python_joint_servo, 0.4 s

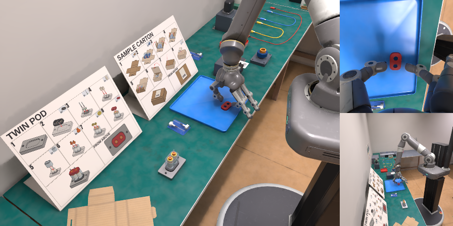R joints 55 47 17 125 -56 21 -156, 360 -250 27, -5 2 -100, -92 39 6, 42, tips 0 -34 158, 30 124 157, 0 31 160, -30 124 157. Torso joints 818. Camera 289 750 880, 23 -69 -68, -95 -31 -1
arm.servo_j([0.962, 0.829, 0.297, 2.186, -0.970, 0.360, -2.721])
arm.gripper.move(0.042)
arm.move_thumb(0.000, -0.034, 0.158)
arm.move_index(0.030, 0.124, 0.157)
arm.move_middle(0.000, 0.031, 0.160)
arm.move_ring(-0.030, 0.124, 0.157)
torso.move(0.818)

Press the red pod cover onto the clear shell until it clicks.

arm.servo_j([0.929, 0.867, 0.260, 2.169, -0.986, 0.322, -2.681])
arm.move_thumb(0.000, -0.033, 0.158)
arm.move_ring(-0.030, 0.125, 0.157)
